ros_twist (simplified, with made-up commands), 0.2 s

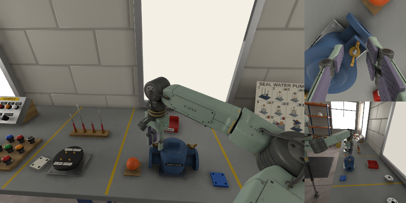R 676 16 936, 0 0 -100, 70 71 0, 37. Base. Camera 247 6 1367, 88 6 -48, 6 -100 0

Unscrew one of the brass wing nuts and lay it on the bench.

twist: {linear: {x: 0.011, y: 0.001, z: 0.030}, angular: {x: 0.00, y: 0.00, z: 0.00}}
gripper: {position: 0.037}
cmd_vel: {linear: {x: 0.000, y: 0.000}, angular: {z: 0.00}}
